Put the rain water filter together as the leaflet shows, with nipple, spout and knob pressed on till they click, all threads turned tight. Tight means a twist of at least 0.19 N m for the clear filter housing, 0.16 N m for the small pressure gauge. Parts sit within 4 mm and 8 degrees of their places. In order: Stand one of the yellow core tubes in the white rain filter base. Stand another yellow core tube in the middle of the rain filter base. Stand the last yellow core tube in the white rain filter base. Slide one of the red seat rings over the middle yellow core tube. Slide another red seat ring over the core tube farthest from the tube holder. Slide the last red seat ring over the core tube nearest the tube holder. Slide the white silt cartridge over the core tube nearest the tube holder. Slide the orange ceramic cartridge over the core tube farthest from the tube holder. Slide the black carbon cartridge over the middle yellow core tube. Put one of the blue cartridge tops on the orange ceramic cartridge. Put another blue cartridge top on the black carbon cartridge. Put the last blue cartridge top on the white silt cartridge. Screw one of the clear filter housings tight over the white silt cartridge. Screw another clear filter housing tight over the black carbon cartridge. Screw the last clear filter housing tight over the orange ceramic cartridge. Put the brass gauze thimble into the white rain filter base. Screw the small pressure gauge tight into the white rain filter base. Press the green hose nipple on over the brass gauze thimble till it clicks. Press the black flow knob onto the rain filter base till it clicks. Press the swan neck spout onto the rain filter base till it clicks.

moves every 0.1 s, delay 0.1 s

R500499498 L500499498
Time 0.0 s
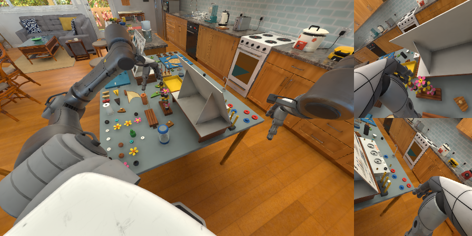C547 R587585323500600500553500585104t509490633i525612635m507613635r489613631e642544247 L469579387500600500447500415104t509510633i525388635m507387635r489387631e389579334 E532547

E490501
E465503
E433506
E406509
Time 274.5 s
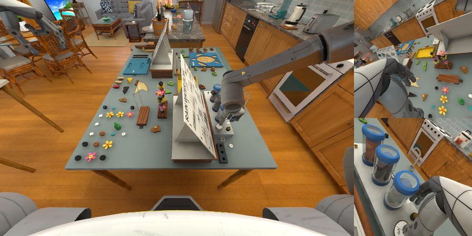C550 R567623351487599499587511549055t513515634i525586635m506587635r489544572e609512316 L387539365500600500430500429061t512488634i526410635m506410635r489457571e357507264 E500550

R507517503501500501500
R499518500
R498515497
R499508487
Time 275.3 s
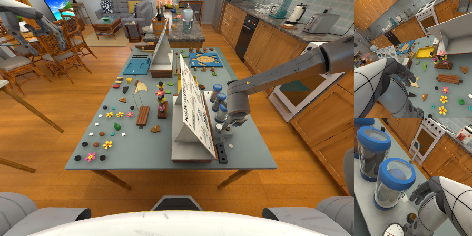C550 R571631347485599500587513548054t513516634i525586635m506587635r489544572e612517316 L387539364500600500430500429061t512488634i526410635m506410635r489457571e356507263 E500550

R516496513
R509499525
R495502525
R492502506
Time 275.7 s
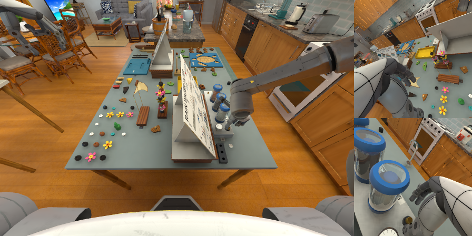C550 R574630350486599500587513548055t513515634i525586635m506587635r489544572e614516314 L387539365500600500430500429061t512488634i526410635m506410635r489457571e357507264 E500550

R495500483
R496499472
R496499474
R507498493
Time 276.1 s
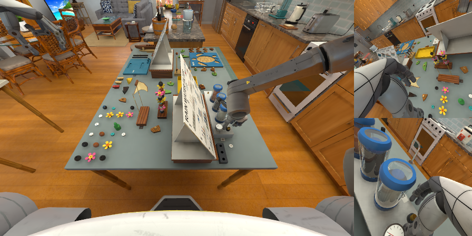C550 R571631347486599500587513548054t513517634i525586635m506587635r489544572e613516315 L387539364500600500430500429061t512488634i526410635m506410635r489457571e357507263 E500550

R516496513
R508499525e498499501
R495503524
R492502505
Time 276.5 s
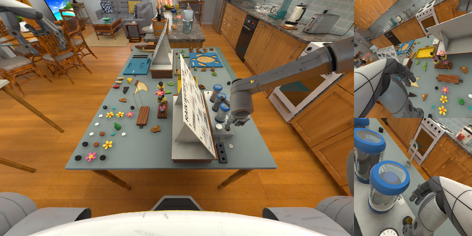C550 R573630350485599500587513548055t513515634i525586635m506587635r489544572e614516314 L387539365500600500430500429061t512488634i526410635m506410635r489457571e356507264 E500550

R496500483
R496499473
R494498473
R496494483
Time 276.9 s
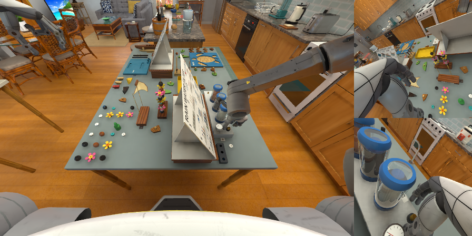C550 R571631347486599500587513548054t513516634i525586635m506587635r489544572e612516316 L387539364500600500430500429061t512488634i526410635m506410635r489457571e357507263 E500550

R498488494
R500482500
R499479500e498485494
R488486500499500498500e486491506
